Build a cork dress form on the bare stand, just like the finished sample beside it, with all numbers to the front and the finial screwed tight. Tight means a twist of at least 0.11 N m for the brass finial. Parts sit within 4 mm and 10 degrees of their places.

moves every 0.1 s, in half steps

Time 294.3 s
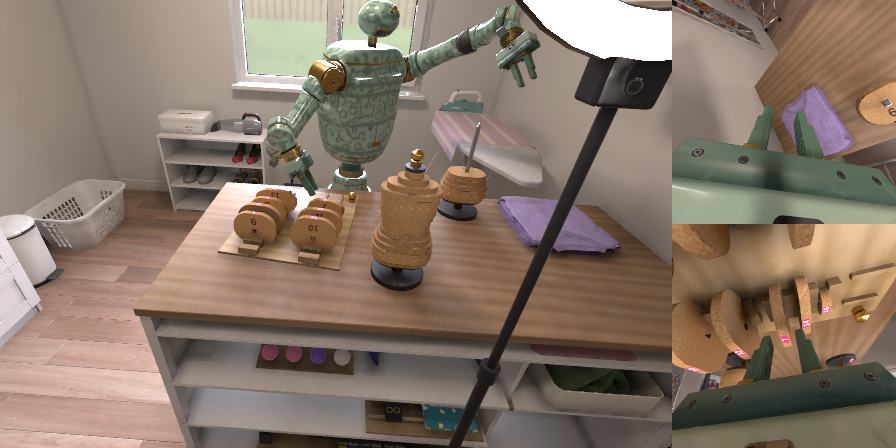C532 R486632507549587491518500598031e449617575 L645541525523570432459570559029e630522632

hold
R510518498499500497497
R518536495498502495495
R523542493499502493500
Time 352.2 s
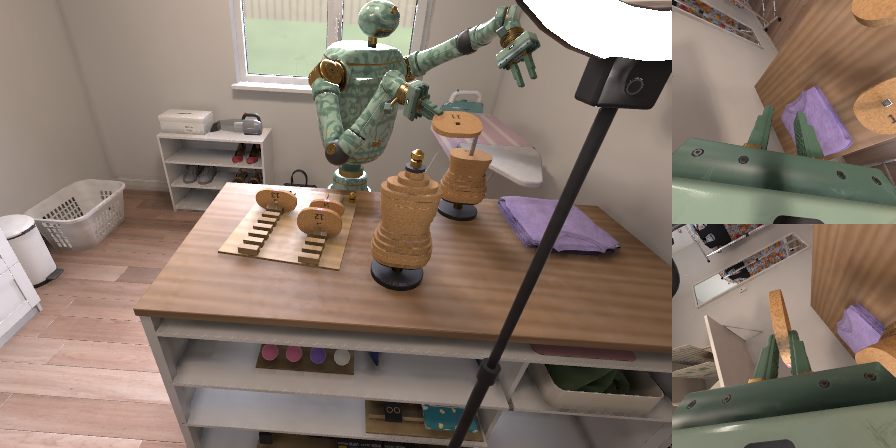C532 R583567516558524422502595531015e505610548 L645541525523570432459570559029e630522632

R589488565475502502500
R584494571477502503500
R576498579477504503500
R569500584478504501500e561494530
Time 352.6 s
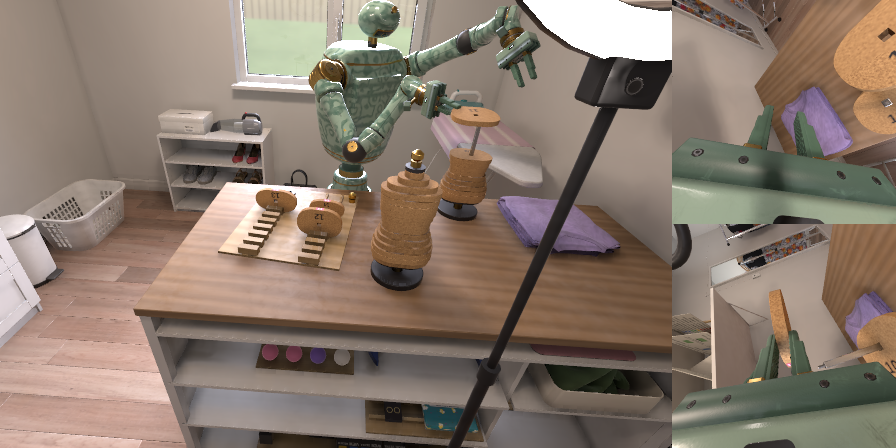C532 R601566531556511418501599514015e521610554 L645541525523570432459570559029e630522632

R565504585479504502500e558494533
R558510579481504502500e553496538
R543520564486504502500e534502531
R527528541491502500500
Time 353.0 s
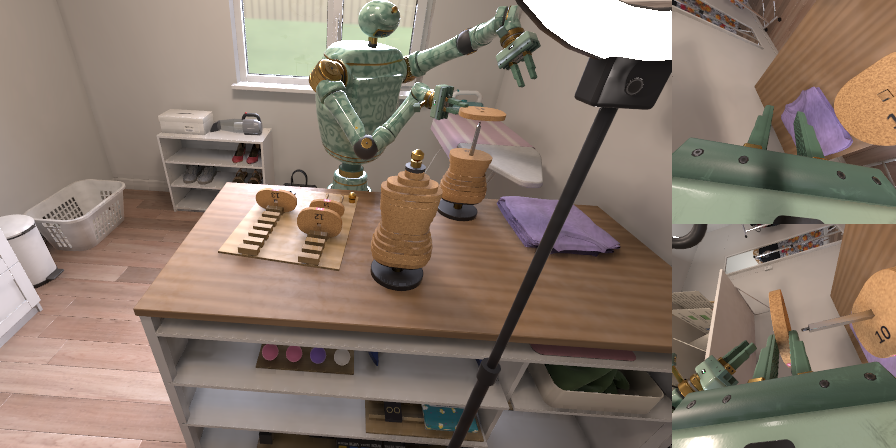C532 R612569547553501415500600501015e531609561 L645541525523570432459570559029e630522632

R513520519496500500500
hold
R499500502
hold
hold
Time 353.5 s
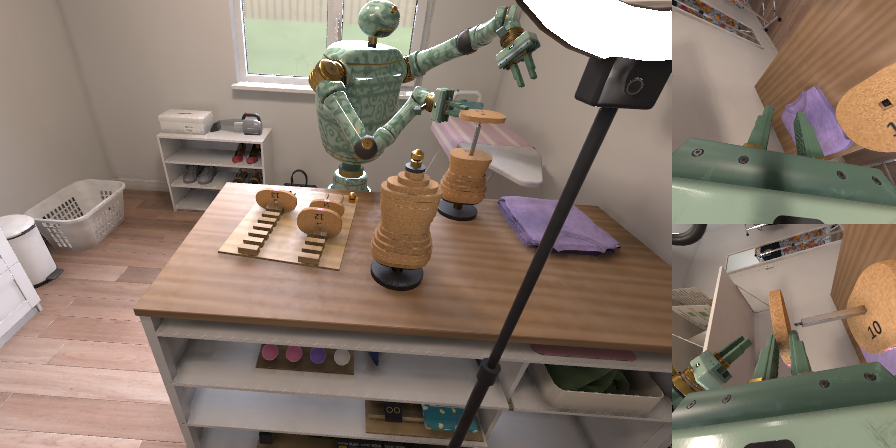C532 R613571548553500415500600500015e532610562 L645541525523570432459570559029e630522632

R496510500
R496520500
R496522500
R498518499
